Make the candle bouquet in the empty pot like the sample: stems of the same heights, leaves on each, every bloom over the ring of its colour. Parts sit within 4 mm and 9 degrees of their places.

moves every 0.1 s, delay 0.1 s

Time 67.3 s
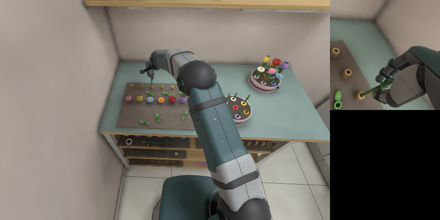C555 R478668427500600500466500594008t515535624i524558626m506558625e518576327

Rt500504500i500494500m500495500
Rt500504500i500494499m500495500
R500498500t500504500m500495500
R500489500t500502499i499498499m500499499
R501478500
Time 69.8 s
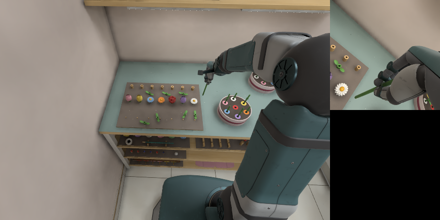C555 R555639387499600500512500599000t515538624i524552625m506554625e548535286

R555502488500511499500
R556503490500511499500
R555504491500511500500
R553507492500511500500
R545514494500509500500
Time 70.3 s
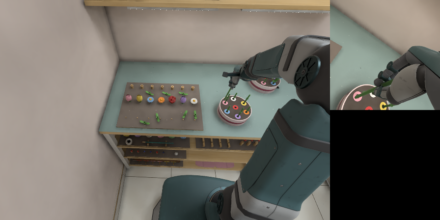C555 R583641381499600500533500594000t515538624i524552625m506554625e555536286

R535521496500506499500
R521525498500504499500
R510523499
R504514499
hold
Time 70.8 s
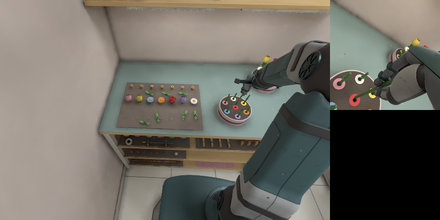C555 R595652380500600500541500591000t515538624i524552625m506554625e561540293

hold
R500500499
hold
R502505500
R504509501500501500500
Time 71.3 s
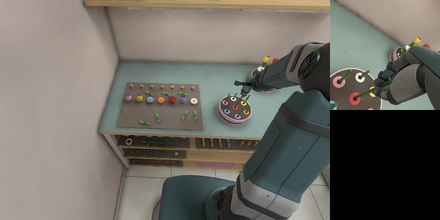C555 R596652380500600500541500591000t515538624i524552625m506554625e561540293

R504511501
R501510501
R498512500
R496515499500499500500
R497518500
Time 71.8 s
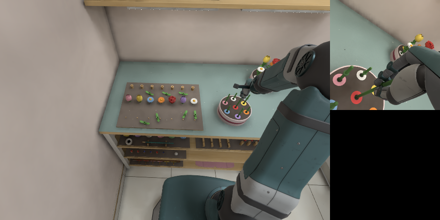C555 R596659380500600500541500591000t515538624i524552625m506554625e563542297

R498518500
R499511500
R500504499
hold
R500500500
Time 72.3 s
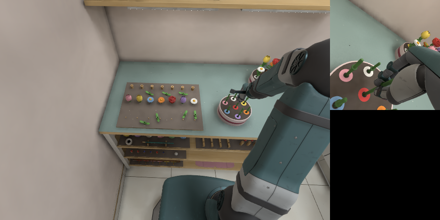C555 R596665380500600500541500591000t515538624i524552625m506554625e564545300

Rt501501500
Rt500501500i500499500
Rt500499500i500501500m500501500
Rt500497500i500503500m500504500
Rt500495500i501507501m500506500
Rt500495500i500510500m500507500
Rt500497500i500507500m500504500
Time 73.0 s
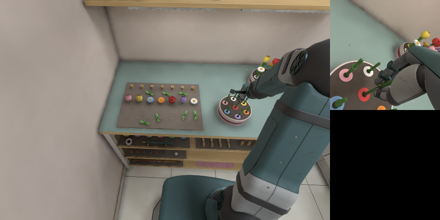C555 R595665380500600500541500591008t515534624i524556626m506558625e564545300

Ri499503499
R500498500
R500488500
R500477500
R500472500
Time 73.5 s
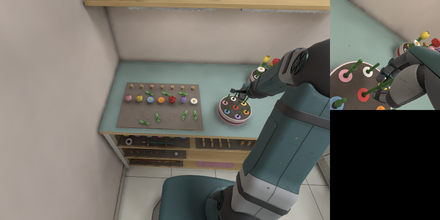C555 R595661380500600500541500591014t515532624i524561625m506561625e563542297

R500474500
R500485500
R500495500
hold
hold
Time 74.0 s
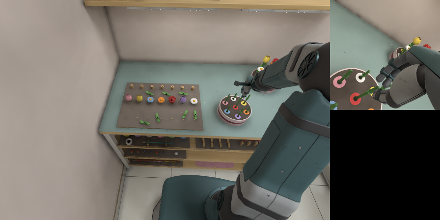C555 R595653380500600500541500591014t515532624i524561625m506561625e561540293

hold
Rt500495501i500507502m500497498
Rt500482503i499521504m499486486
Rt500468501i495534501m499482468
Rt500463498i492535496m499488459
Rt500471496i493525495m501495468
hold
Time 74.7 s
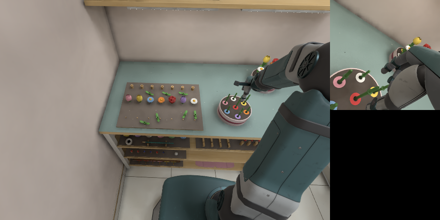C555 R595653380500600500541500591056t515499625i518598626m505543587e561540293

Rm501499494
Rm500501495
R498500500t500510502i499494502
R489502503500498501500t500517502i499488502
R478505507500496501500
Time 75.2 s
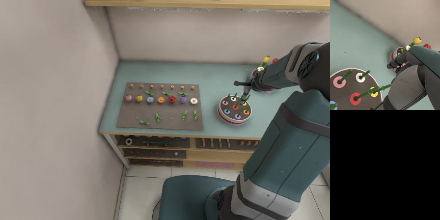C555 R595653380500600500540500591066t515493624i515603625m506544574e560540294

R465508511501495501500t500511500i500488500
R456510514501493502500t500508499i500490499
R451511515501493502500t500510500i500490500
R449512516501493503500t500512500i500488500
R447513516501492503500t500511500i500488500
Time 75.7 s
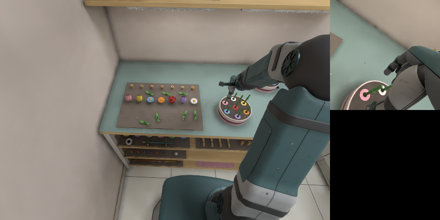C555 R574658387497600501530500595037t515512625i515584625m506544574e555542299

R447512516501492503500t500509500i500488500
R447512515501493503500t500508500i500495500
R448512516501493503500t500502500i500495500
R448512516501493503500t500503500i500495500
R447512515501493503500t501501499i501496499
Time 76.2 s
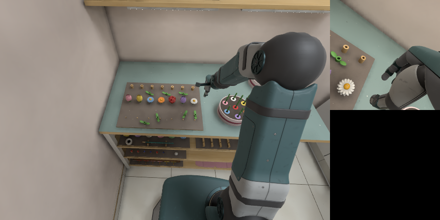C555 R547665395492600502516500599020t515523625i515572626m506544574e546547308

R447512515501493503500i500499500
R448512515501493503500t500502500i500498500m500500499
R448512515500494503500t500502500m500500498
R448512515500494503500
R448512515500495503500t500500501i499500500m500500501
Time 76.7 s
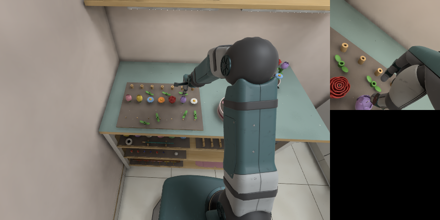C555 R519671404487599501504500600015t515526624i515568625m506544573e535555316

R449512515501495503500t500499500
R449512515501495503500m500500502
R449512515500495503500
R449512515500496503500
R451512514500496503500
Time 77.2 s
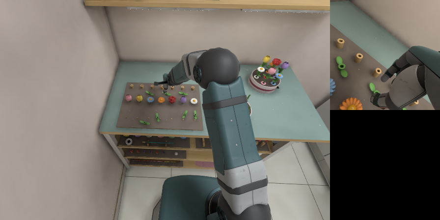C555 R492678412482598499495500600016t515525624i515569626m506543574e523567324

R460509511500497502500
R472506507500498502500
R486503504
R495501501
hold
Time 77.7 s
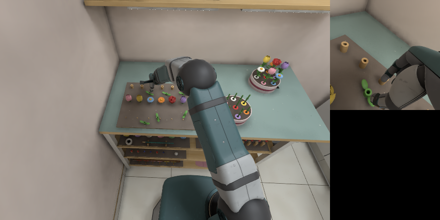C555 R476682417480598498491500600016t515525624i515569626m506543574e518575326

hold
R497509499i500501500
R493519499500499500500
R494524500
R498522500
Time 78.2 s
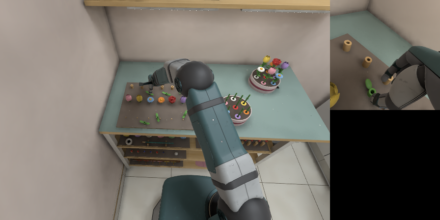C555 R474687416479598497490500599017t515525624i515570626m506543574e516579328

R500513499
hold
hold
Rt500504500i500494500
hold
